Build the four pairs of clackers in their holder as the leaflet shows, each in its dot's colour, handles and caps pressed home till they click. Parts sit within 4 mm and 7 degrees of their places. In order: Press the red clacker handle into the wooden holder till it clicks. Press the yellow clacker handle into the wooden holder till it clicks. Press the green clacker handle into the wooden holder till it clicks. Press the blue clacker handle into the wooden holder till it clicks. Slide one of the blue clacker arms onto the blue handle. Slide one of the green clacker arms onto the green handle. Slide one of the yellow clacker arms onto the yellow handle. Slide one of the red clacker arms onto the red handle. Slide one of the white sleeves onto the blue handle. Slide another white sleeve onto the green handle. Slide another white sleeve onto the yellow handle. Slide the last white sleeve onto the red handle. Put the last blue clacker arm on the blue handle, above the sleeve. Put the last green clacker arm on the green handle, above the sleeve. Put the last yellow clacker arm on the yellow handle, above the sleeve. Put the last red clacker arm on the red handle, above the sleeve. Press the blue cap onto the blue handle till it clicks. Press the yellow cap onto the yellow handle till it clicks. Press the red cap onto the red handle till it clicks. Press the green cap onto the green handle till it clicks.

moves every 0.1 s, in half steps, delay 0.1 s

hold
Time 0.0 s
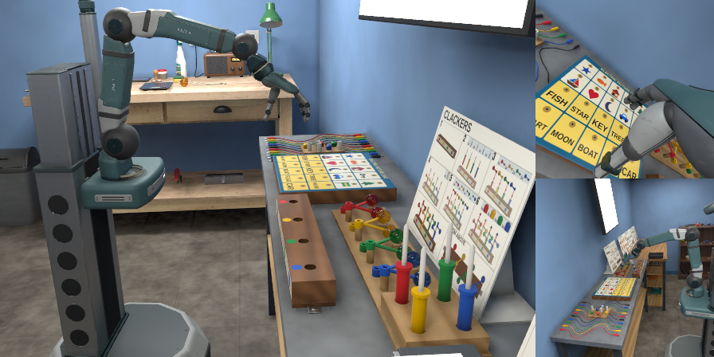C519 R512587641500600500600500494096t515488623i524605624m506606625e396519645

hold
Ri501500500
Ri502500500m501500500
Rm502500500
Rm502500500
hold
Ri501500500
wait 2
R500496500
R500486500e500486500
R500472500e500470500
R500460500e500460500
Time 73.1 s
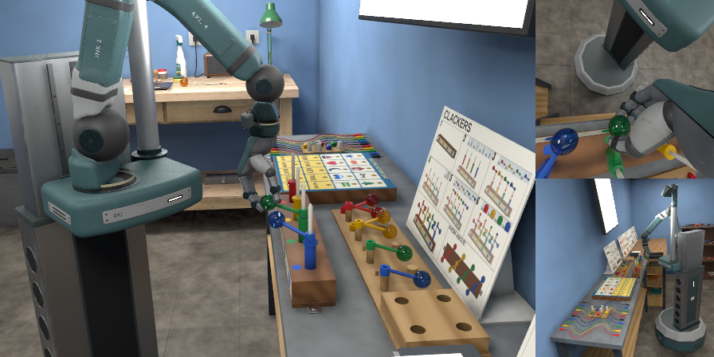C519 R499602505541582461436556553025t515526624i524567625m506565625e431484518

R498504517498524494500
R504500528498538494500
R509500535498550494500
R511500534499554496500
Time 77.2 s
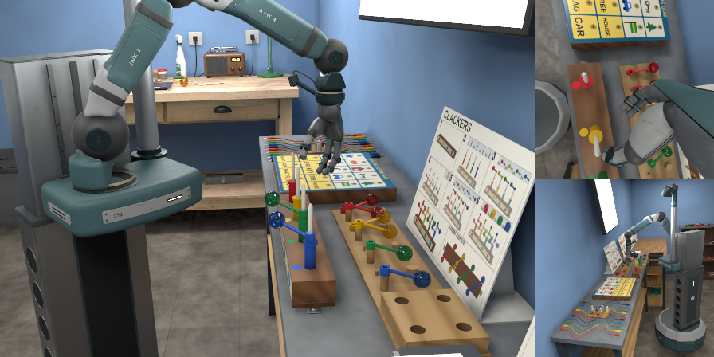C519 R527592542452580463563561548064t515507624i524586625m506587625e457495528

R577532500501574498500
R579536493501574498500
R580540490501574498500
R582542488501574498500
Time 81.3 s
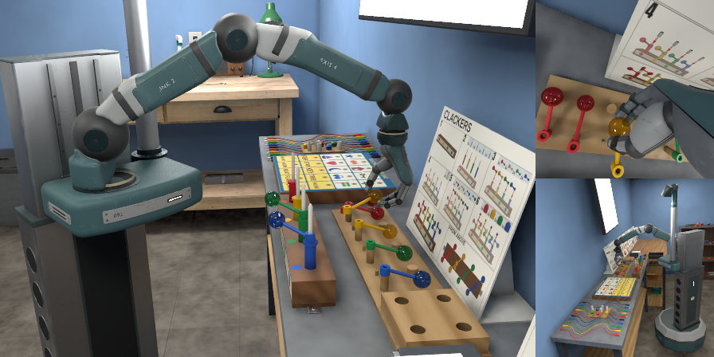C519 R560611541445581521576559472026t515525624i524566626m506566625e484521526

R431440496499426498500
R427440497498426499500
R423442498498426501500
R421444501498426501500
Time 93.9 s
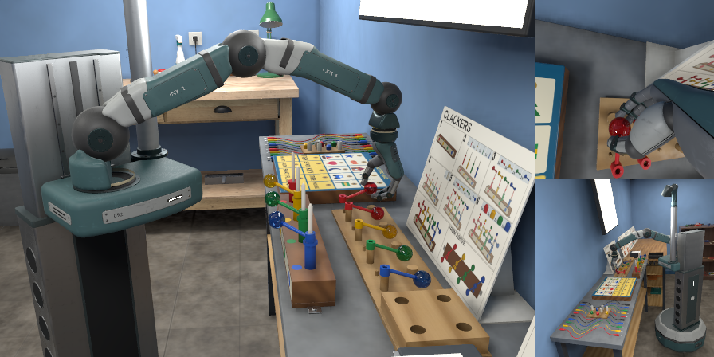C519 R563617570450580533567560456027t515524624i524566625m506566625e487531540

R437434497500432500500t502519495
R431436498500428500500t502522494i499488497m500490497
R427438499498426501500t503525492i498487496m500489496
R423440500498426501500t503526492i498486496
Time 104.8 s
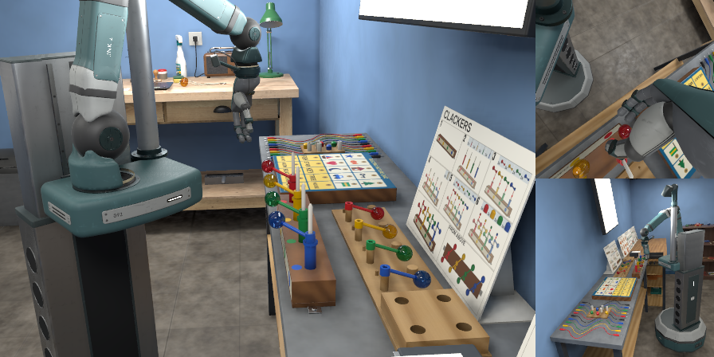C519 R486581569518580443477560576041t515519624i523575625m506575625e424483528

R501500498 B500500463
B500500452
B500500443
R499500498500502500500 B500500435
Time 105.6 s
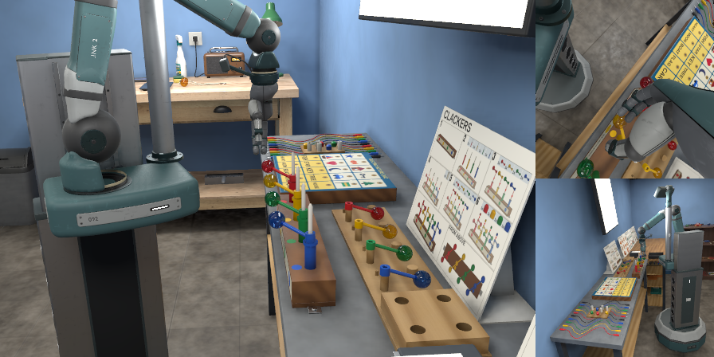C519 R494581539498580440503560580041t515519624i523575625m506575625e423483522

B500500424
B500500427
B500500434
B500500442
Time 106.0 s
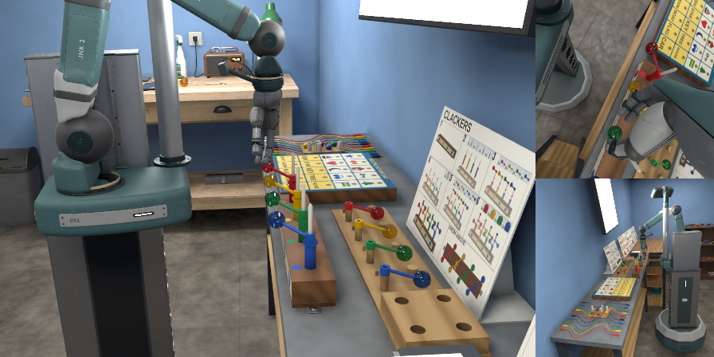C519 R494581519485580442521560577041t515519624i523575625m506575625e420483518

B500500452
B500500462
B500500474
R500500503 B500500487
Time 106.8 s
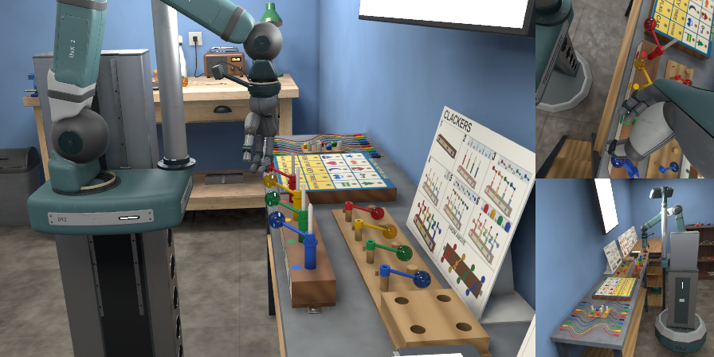C519 R491581508476580445532560573041t515519624i523575625m506575625e418483517

B452500501
B444500501
B439500501
B435500501
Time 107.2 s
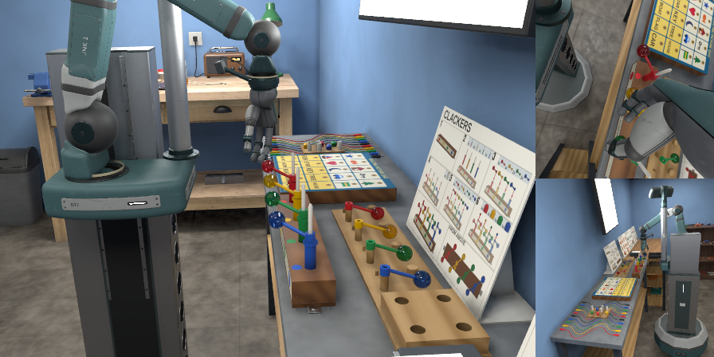C519 R491581530476580445532560573041t515519624i523575625m506575625e417483536

B435500500
B437500500
B443500500
B450500500
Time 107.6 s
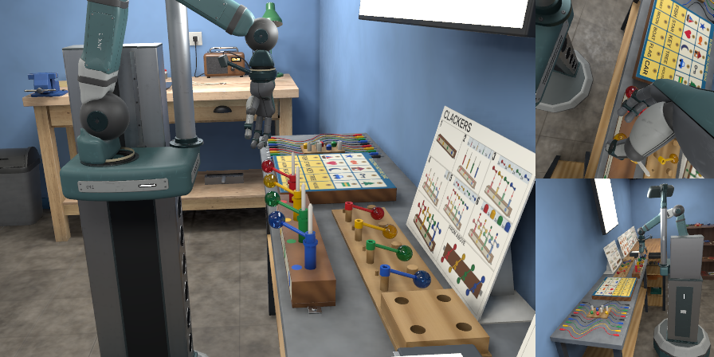C519 R490581558476580445532560573041t515519624i523575625m506575625e417483564

B460500500
B471500500
B484500500
B494500502
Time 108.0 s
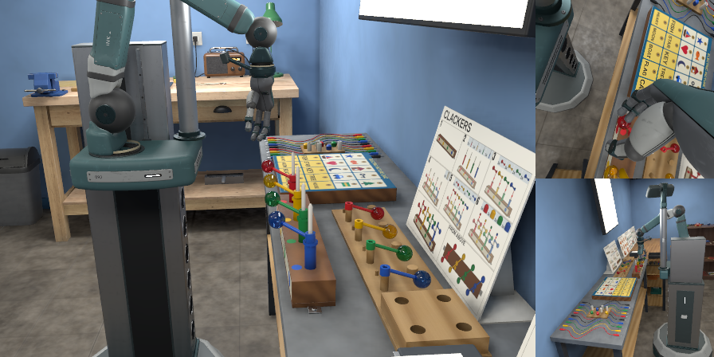C519 R490581574476580445532560573041t515519624i523575625m506575625e416483581

B500500506
B501500514
B501500522
R500500503500498500500 B500500530
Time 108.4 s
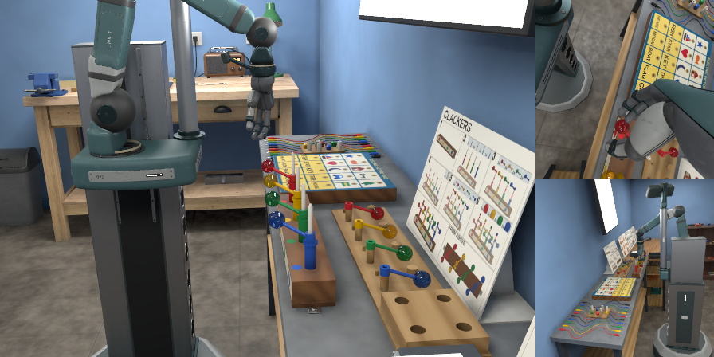C519 R490581576478580444530560574041t515519624i523575625m506575625e416483583

B500500537
B500500544
B500500550
B500500557
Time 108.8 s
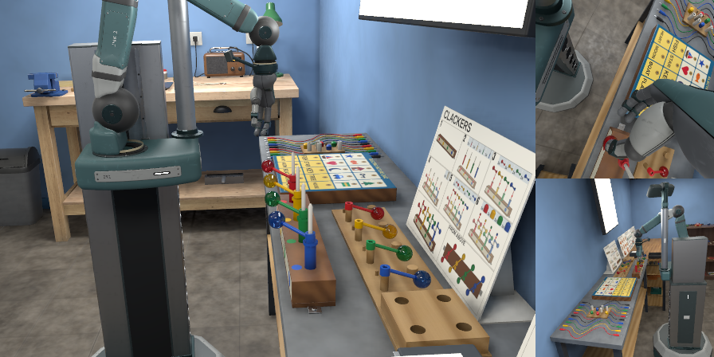C519 R492581587485580442521560577041t515519624i523575625m506575625e418483585

B500500563
B500500568
B500500572
R498498501 B500500576
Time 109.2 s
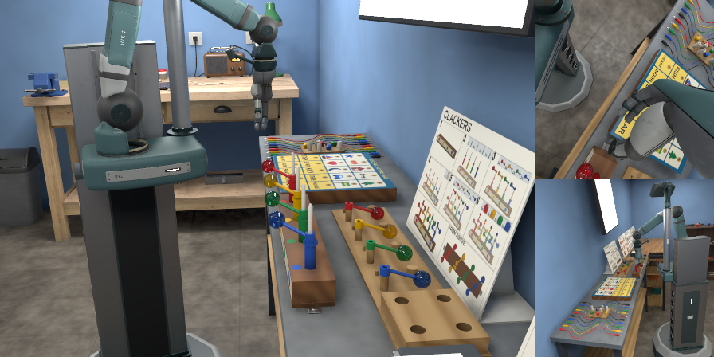C519 R493581605496580440505560580041t515519624i523575625m506575625e420483588

B500500579
B500500581
R500500500 B500500583
B500500584
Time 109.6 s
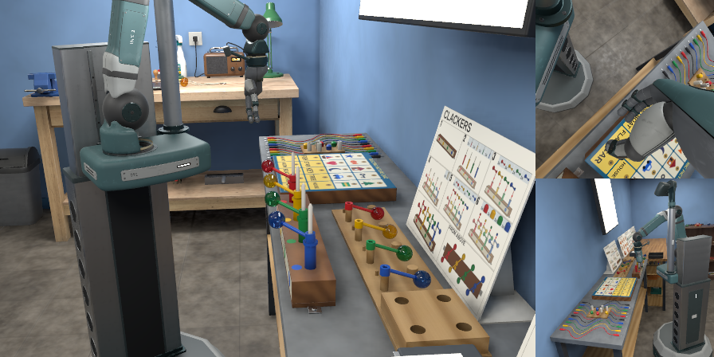C519 R488581626510580441487560579041t515519624i523575625m506575625e422483593

B500500586
R500500500 B500500585
B500500583
B500500581
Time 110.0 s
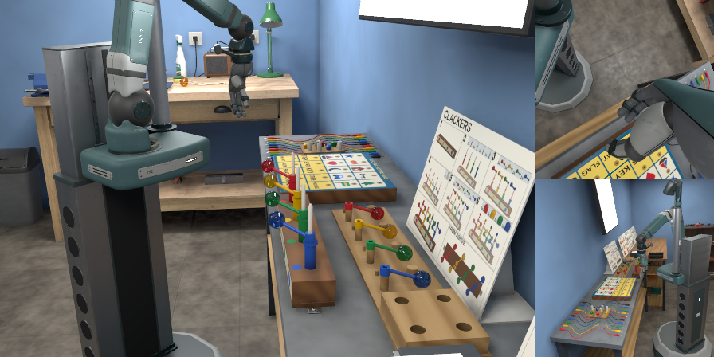C519 R479581647525580445467560573041t515519624i523575625m506575625e423483598

B500500579
B500500576
B500500572
B500500567
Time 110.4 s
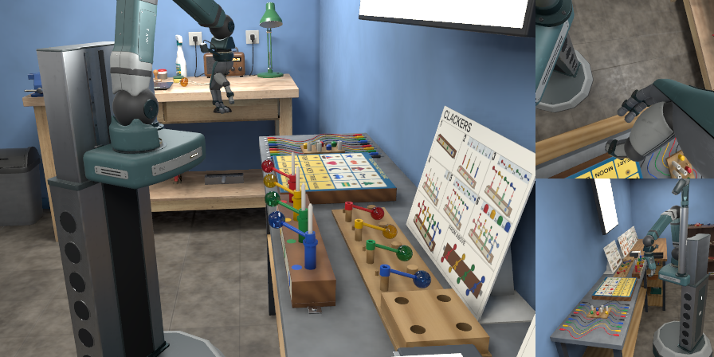C519 R465581664537580453451560563041t515519624i523575625m506575625e422483603

B500500562
B500500556
B500500549
B500500542
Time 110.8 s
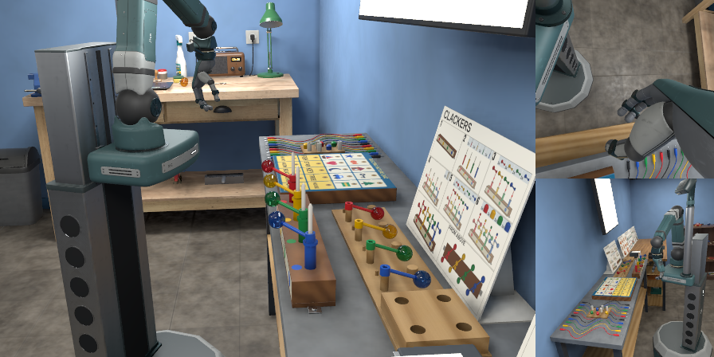C519 R453581674545580460441560554041t515519624i523575625m506575625e421483607

B500500535
R503500499 B500500529
B500500521
B500500513
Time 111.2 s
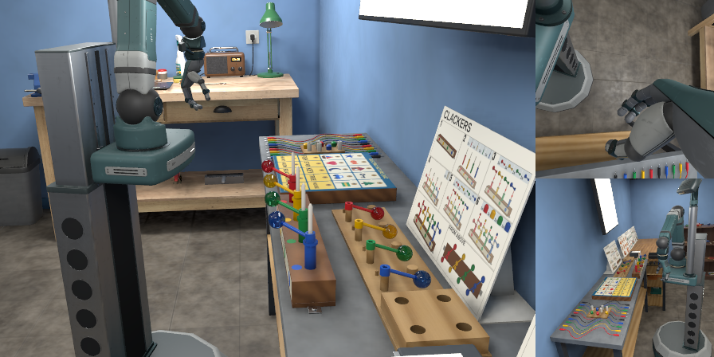C519 R445581679549580465436560548041t515519624i523575625m506575625e420483609

hold
hold
hold
B500500500 E492496
E468486
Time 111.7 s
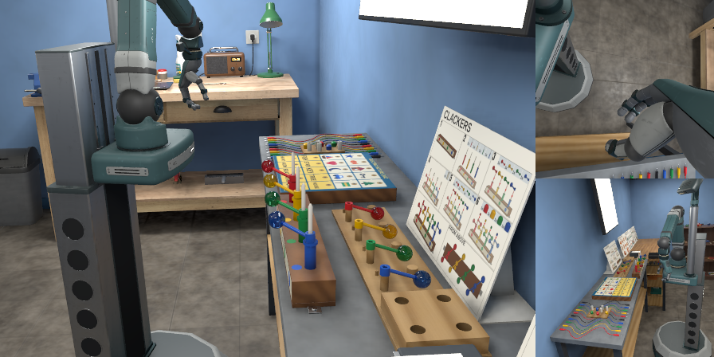C519 R444581680549580465435560547041t515519624i523575625m506575625e419483610

E435473
E405460
E391454
E396456
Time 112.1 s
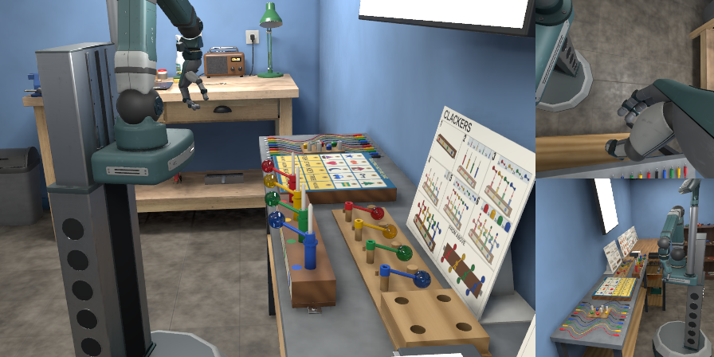C519 R444581680549580465435560547041t515519624i523575625m506575625e419483610

E422467
hold
hold
hold
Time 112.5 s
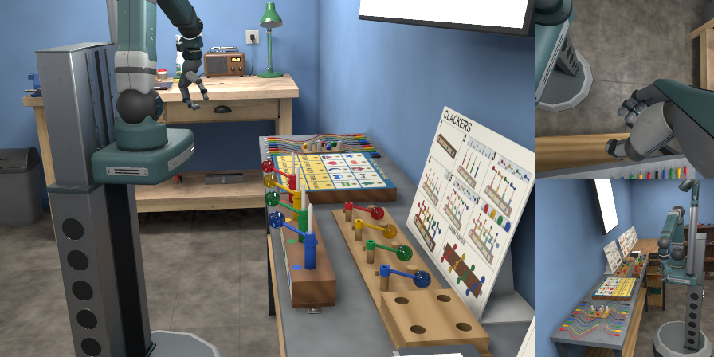C519 R444581680549580465435560547041t515519624i523575625m506575625e419483610

hold
hold
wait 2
R511504504502506500500t500502500
R527508510504516499500t500507500i500497500m500498500
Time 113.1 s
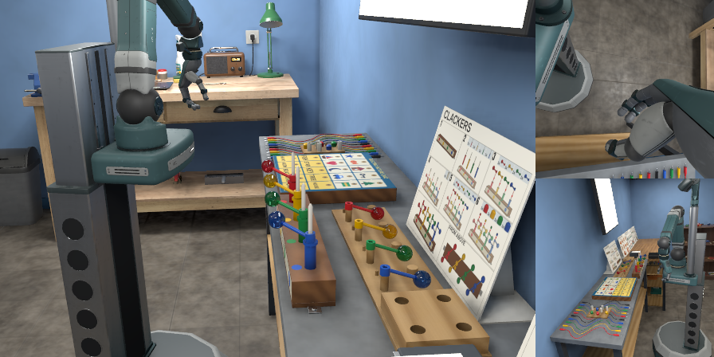C519 R444581680549580465435560547041t515519624i523575625m506575625e419483610

R552514519508530498500t500503500i500499500m500499500
R576522525512542497500t500506500i500497500m500497500
R591526530514550497500t500496500i500501500m501500500
R600526532516552496500
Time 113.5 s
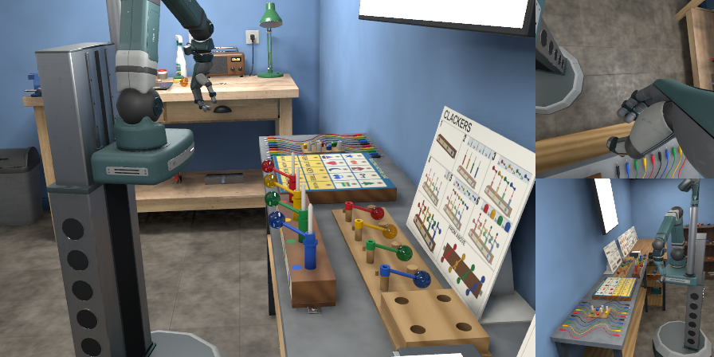C519 R454584683542581460447558562034t515524624i523573625m506573625e423484614

R606526533518552496500
R608524532518552496500
R608524532519552495500
R608524532519550495500
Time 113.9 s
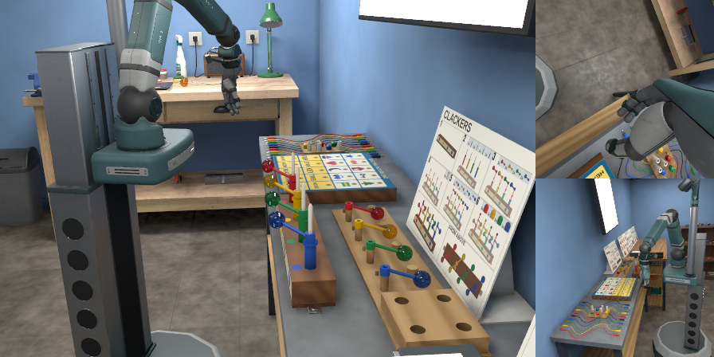C519 R475590690528585455477551583039t515520624i523574625m507573625e432488623

R608524532519546495500
R608526530519544495500
R608526530519544495500
R606526531521542495500
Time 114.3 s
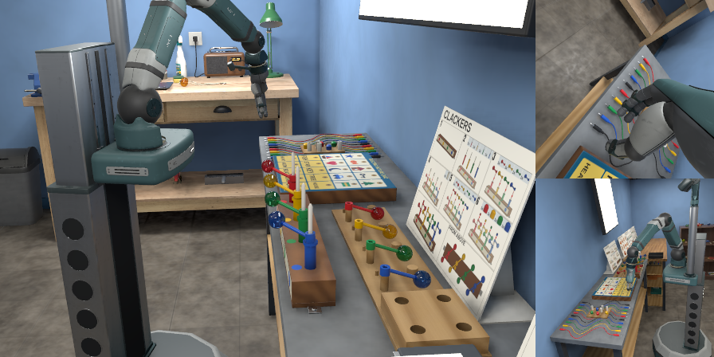C519 R496595698514590459509540591039t515519624i523574625m507573625e442494630

R606528531521540495500
R605530529521540495500
R603532529522538497500
R601532530520536497500
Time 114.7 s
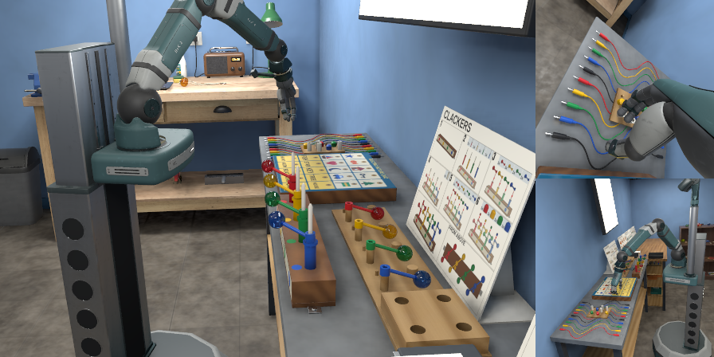C519 R518601705505595470538526589039t515519624i523574625m507573625e454503636

R601534530519534495500
R601538530521532495500
R599540528521530495500
R597542529522530497500
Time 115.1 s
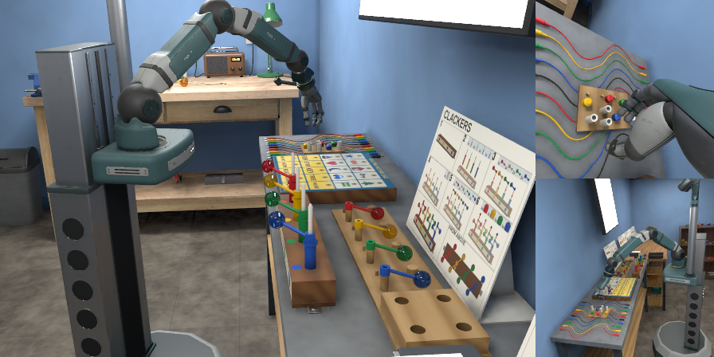C519 R539609712500598483560514579039t515519624i523574625m507573625e466516641

R590542526520528497500
R577540523518522498500
R557530515514516497500
R535520510510510498500
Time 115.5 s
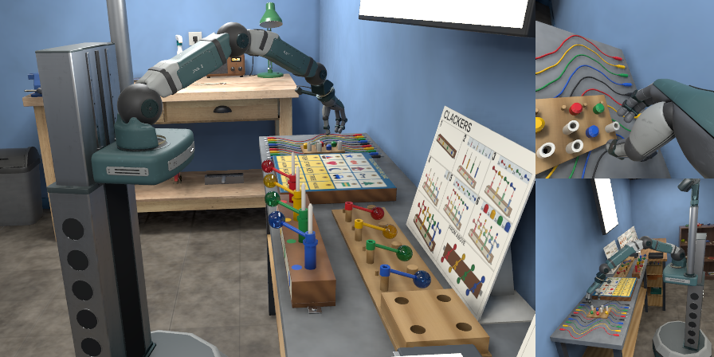C519 R558617718499600496575504566039t515519624i523574625m507573625e476533645

R515508505
R504502501
hold
hold
